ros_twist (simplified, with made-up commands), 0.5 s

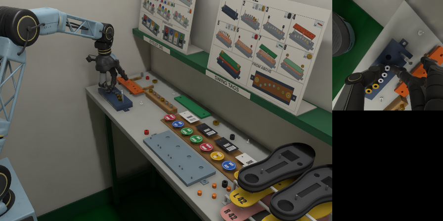R 698 341 53, 6 3 -100, 85 53 7, 11, tips 0 -19 175, 30 95 176, 0 15 178, -30 106 172. Base. Camera 68 -1015 783, 50 70 -51, 81 -58 -1

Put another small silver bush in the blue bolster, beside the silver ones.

twist: {linear: {x: 0.000, y: 0.000, z: 0.001}, angular: {x: 0.00, y: 0.00, z: 0.00}}
gripper: {position: 0.015}
thumb: {thumb_x: 0.000, thumb_y: -0.014, thumb_z: 0.003}
index: {index_x: 0.000, index_y: 0.003, index_z: -0.003}
middle: {middle_x: 0.000, middle_y: 0.016, middle_z: 0.004}
ring: {ring_x: 0.000, ring_y: -0.002, ring_z: 0.002}
cmd_vel: {linear: {x: 0.000, y: 0.000}, angular: {z: 0.000}}
